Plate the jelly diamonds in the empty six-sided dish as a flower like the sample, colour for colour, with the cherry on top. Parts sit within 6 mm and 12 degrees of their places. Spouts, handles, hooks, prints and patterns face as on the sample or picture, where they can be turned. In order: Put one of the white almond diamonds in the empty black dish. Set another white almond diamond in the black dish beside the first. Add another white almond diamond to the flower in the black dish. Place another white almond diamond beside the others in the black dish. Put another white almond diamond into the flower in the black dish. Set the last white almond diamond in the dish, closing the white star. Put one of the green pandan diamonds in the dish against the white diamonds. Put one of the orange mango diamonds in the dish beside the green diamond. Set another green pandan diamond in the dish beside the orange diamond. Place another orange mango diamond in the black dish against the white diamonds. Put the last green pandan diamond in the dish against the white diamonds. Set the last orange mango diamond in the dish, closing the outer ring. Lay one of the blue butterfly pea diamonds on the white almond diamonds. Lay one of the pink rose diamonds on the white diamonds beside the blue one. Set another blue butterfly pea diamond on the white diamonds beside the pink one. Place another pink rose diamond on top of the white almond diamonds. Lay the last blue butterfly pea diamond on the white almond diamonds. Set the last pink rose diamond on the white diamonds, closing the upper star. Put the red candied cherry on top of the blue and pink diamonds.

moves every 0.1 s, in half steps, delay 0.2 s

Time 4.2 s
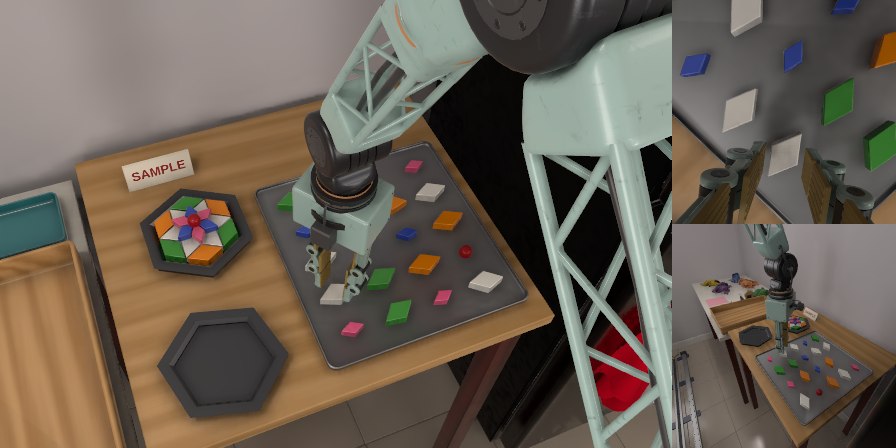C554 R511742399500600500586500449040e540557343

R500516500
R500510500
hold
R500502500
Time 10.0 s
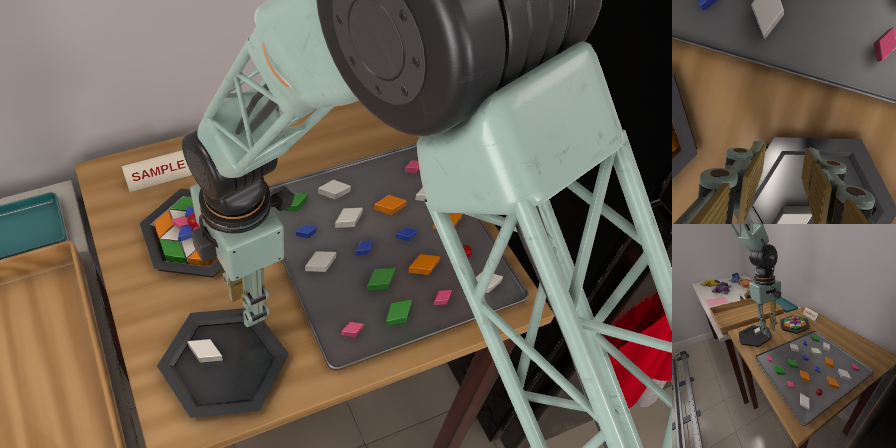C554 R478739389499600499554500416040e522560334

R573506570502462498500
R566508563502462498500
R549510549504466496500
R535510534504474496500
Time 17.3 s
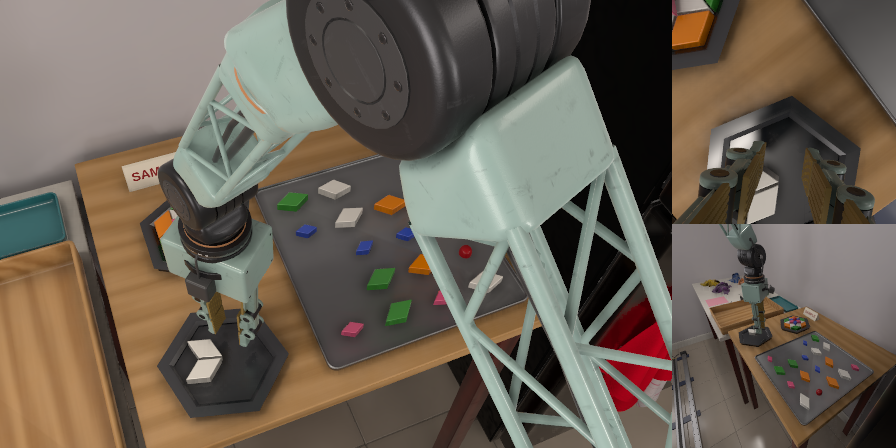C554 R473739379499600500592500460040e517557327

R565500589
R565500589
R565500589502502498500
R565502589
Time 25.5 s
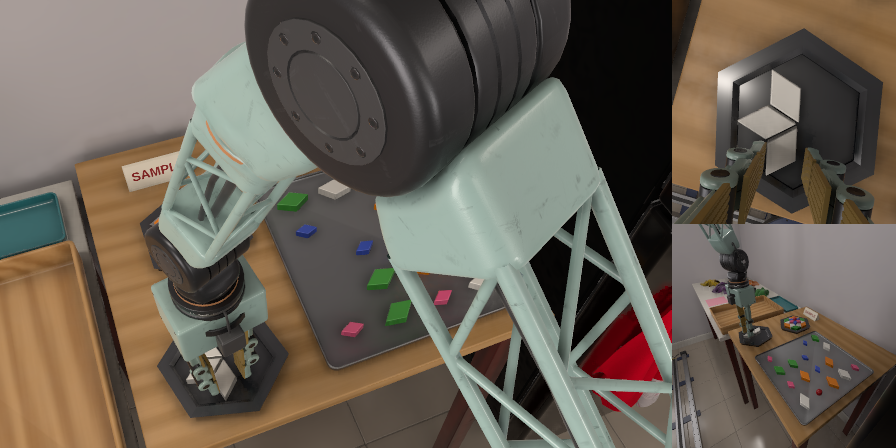C554 R470742360500600500586500551040e512555319

R535488586500538500500
R539494592500538500500
R539498592502536500500
R539500592502536498500
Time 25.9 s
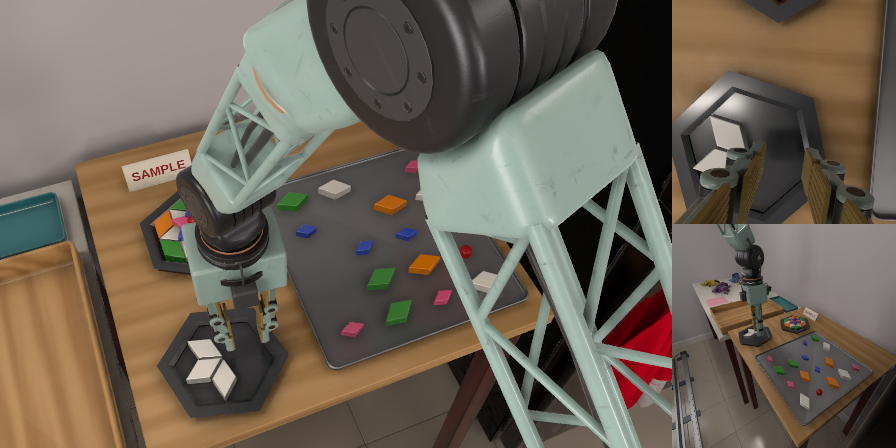C554 R477739376500600499597501526040e519555326

R539502592502536498500
R541502593504536498500
R541500593504536498500
R539500592504536498500
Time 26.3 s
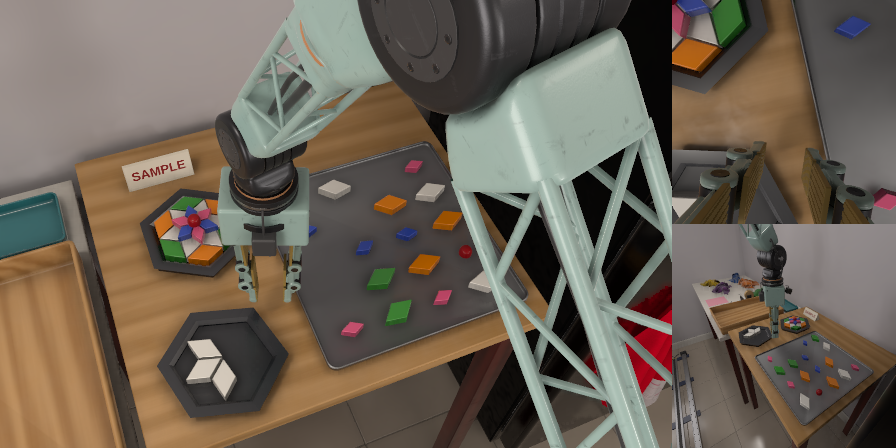C554 R486739396500600498600500499040e526560337

R539502592502536498500
R541500593504536498500
R541500593504536498500
R539502590504536500500
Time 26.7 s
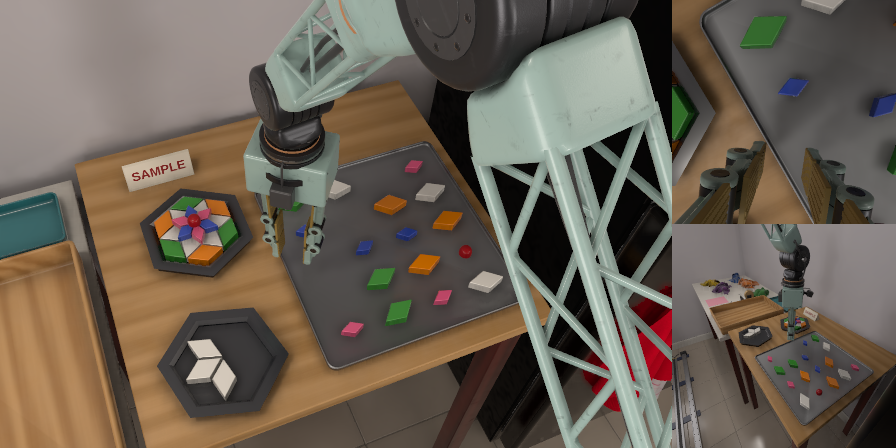C554 R494738416500600498596500472040e532565347

R539502592504538500500
R539504592504538498500
R537506590504536498500
R536508582504536498500
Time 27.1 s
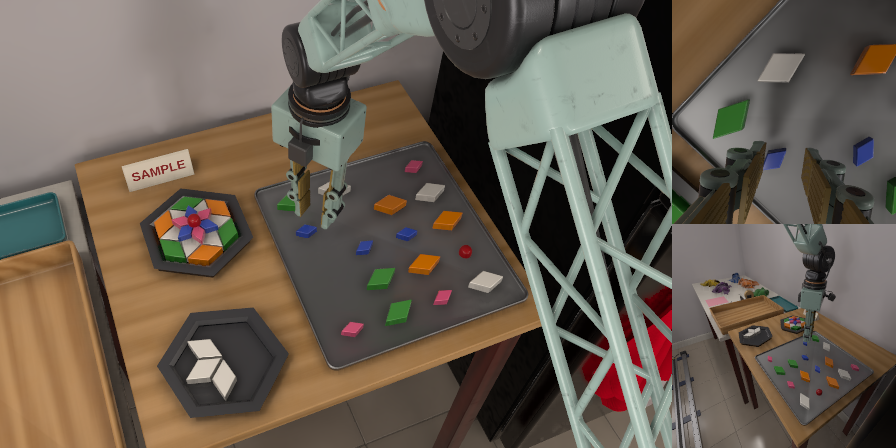C554 R503738436500600498584500446040e538572357

R533508574504536500500
R524508557504530500500
R516508542504524498500
R508506523504514498500
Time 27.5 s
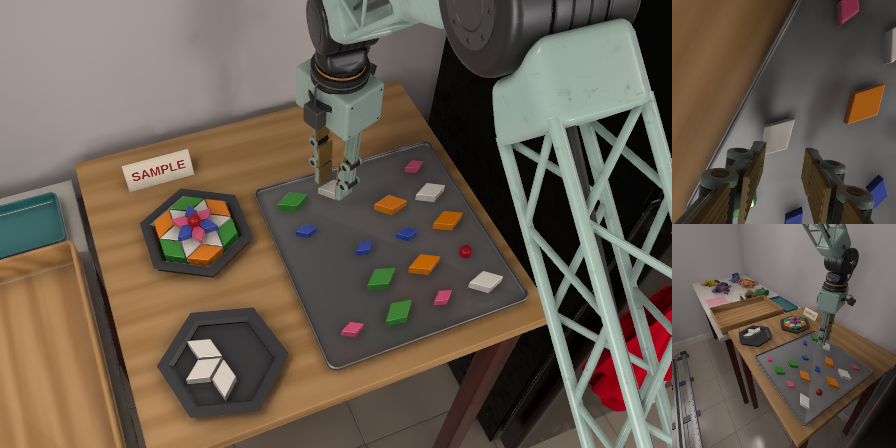C554 R510740453499600498567499426040e543580367

R503504510504506500500
hold
hold
hold
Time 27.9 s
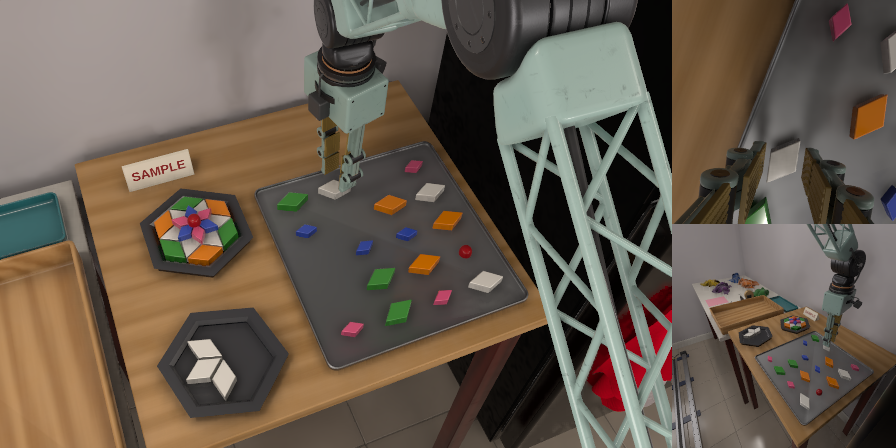C554 R512741457499600500559500420040e544584370

hold
R500508500
R500516500
R500524500
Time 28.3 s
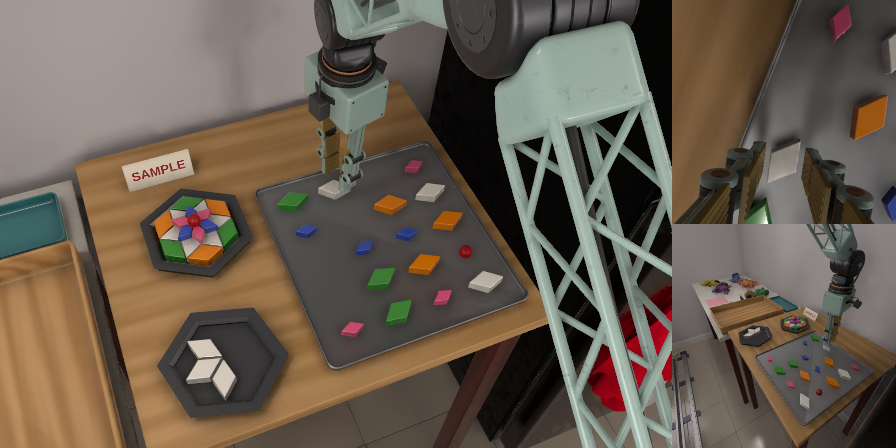C554 R512741457500600500560501420040e544583370

R500524500
R500520500
R500516500
R500508498
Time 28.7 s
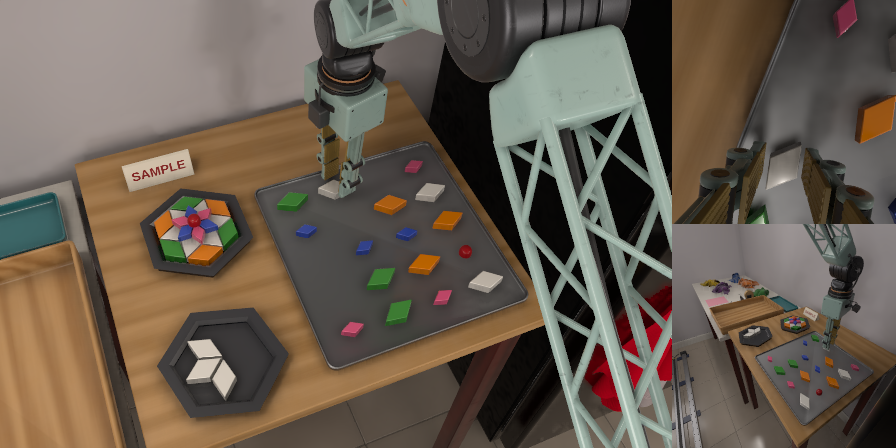C554 R512746457500600500560500420040e544586371

hold
R500500500
R500500502500502498485
hold
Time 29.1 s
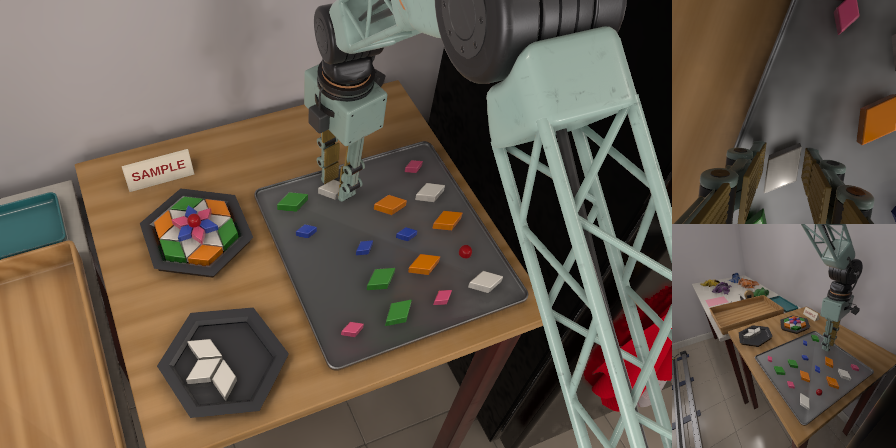C554 R512748457500600500560500420040e544587372

R498500500500500500500
hold
hold
hold
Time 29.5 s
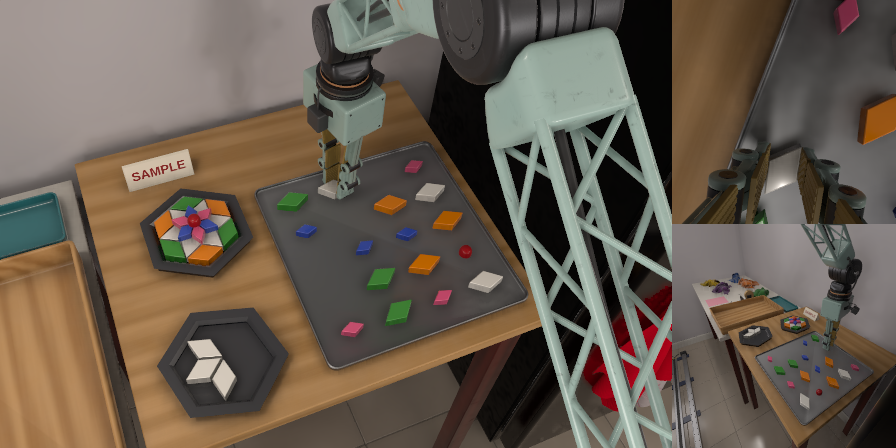C554 R512748457500600500559500419029e543587372

hold
hold
R500494500
R500488498
R499478494500504500500
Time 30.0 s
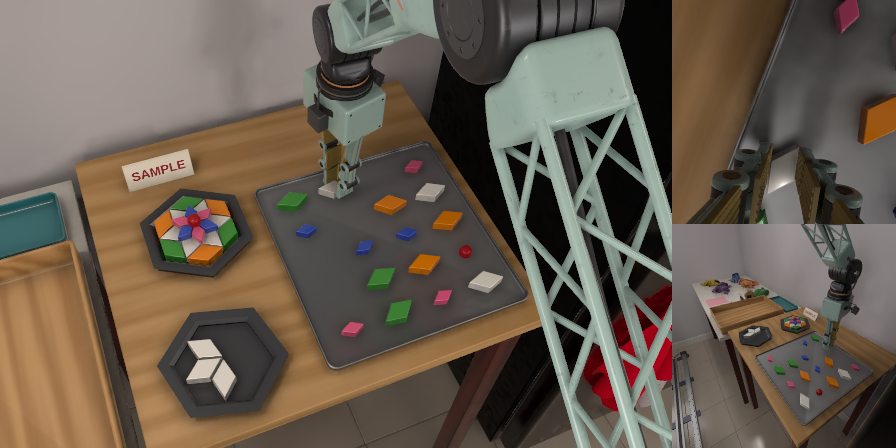C554 R512748457500600500559500419026e543587372

R493470485500508500500
R486466462498512500500
R476468439498514500500
R468476416500514500500
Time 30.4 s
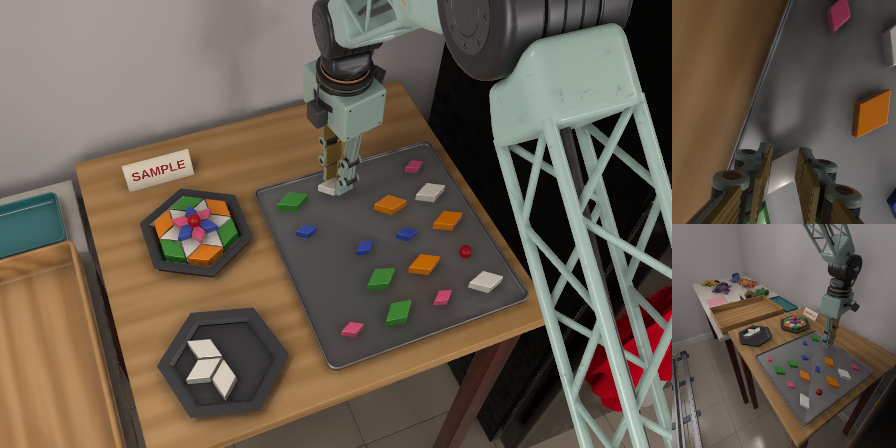C554 R512743456500600500557500418026e544584370

R464484402500514500500
R461492393498514500500
R461496393496514500500
R461500393496514500500
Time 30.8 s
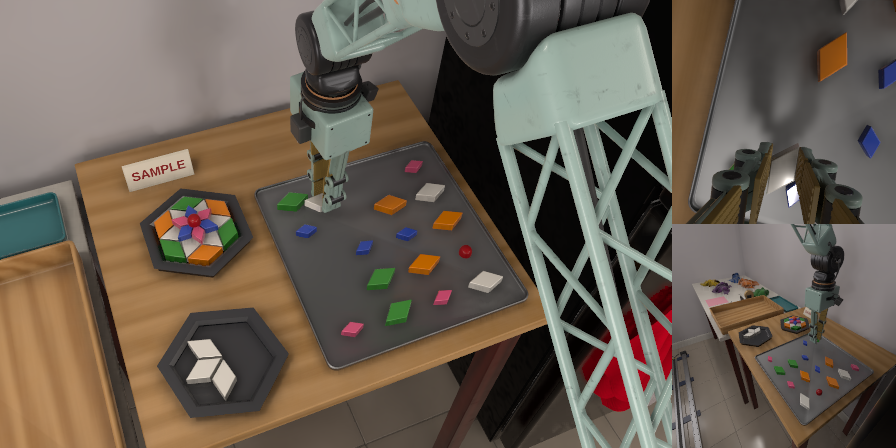C554 R505738439500600501548501412026e540573359

R461500393496514500500
R459500393496514500500
R461500393496514500500
R461500393496514500500
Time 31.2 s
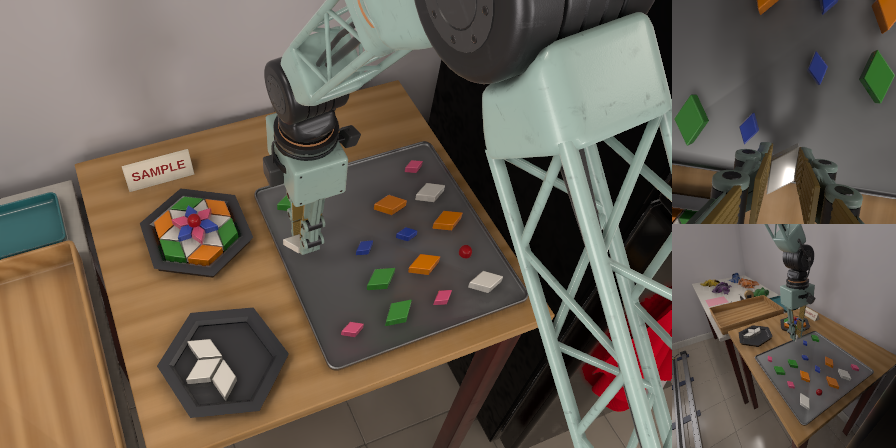C554 R497738416500600502538502408026e534564347

R460500395494514499500
R458502395494514501500
R458504395496514502500
R464504404496514502500
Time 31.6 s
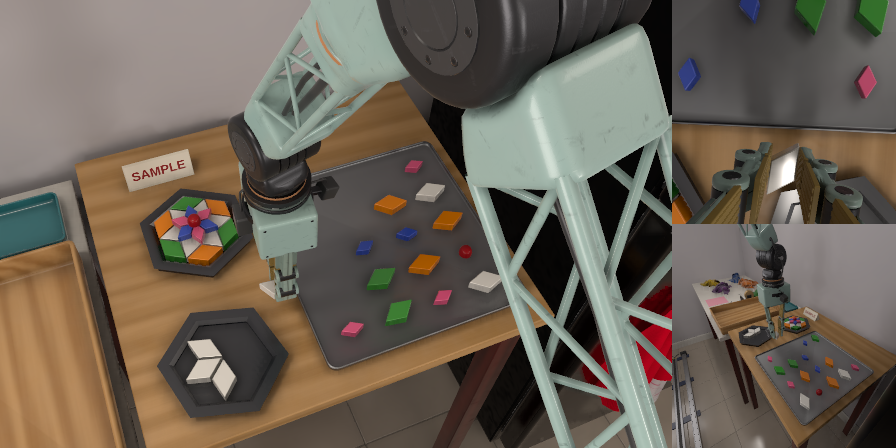C554 R488738393501600502528502404026e527557335

R466504416496514500500
R474508435496512500500
R481506452496510502500
R490504475496506502500
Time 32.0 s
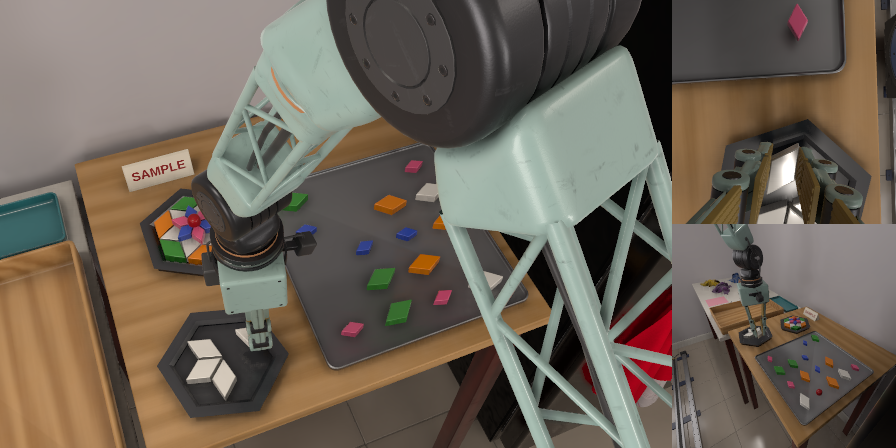C554 R481739373501600502517502402026e521553324

R497502490
R498502498
hold
hold
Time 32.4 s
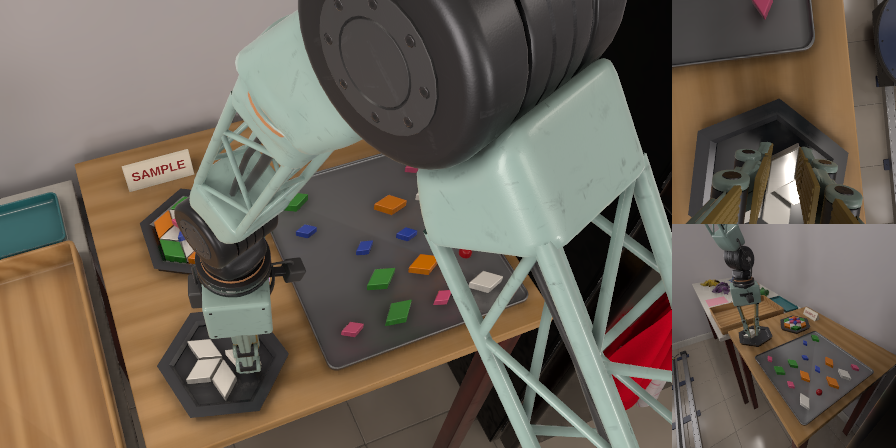C554 R478740366500600501513501401026e518553321

R500508500
R500518502
R500524502500502502500
R500524500
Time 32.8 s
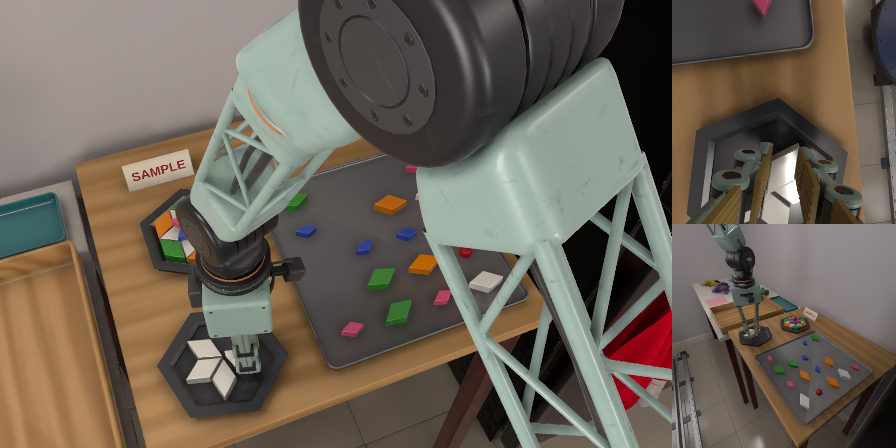C554 R478740365500600500513500401026e518554322

R498520498500500500500
R496516498
R496508498
R498502498500500500514
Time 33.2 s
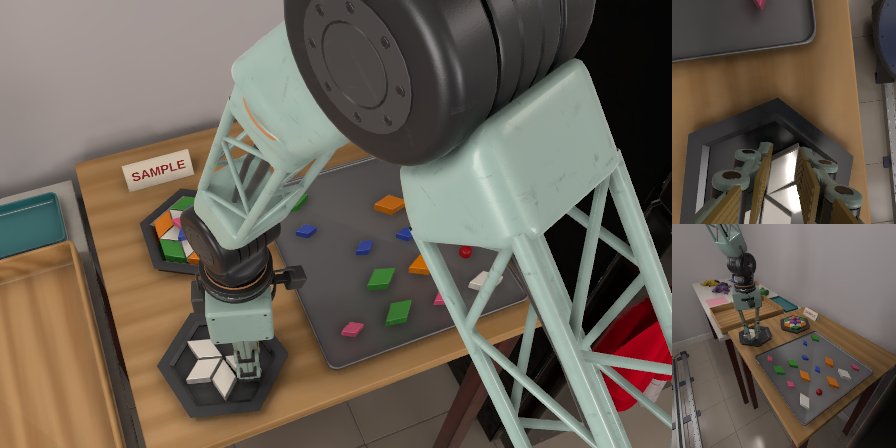C554 R478745366500600500512500401026e516557325

R500502500
hold
hold
hold
